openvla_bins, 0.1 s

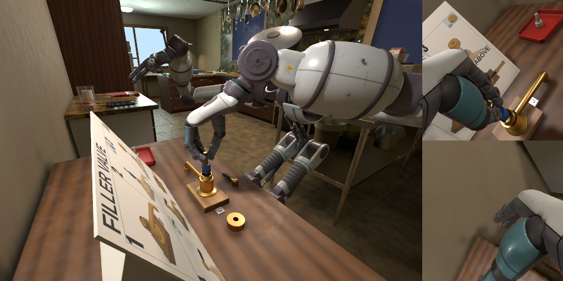R -326 -324 885, -24 69 -69, -80 26 54, 119, tips 21 -14 152, 30 130 154, 6 130 155. L -12 36 513, 2 92 39, 100 -4 4, 0, tips 22 -48 153, 34 -66 154, 9 -69 155. Camera 375, -1 -92 -39

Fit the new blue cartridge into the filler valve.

128 128 128 128 128 128 255 128 128 128 128 128 128 128 128 128 128 130 129 128 128 128 0 128 128 128 128 128 128 128 128 128
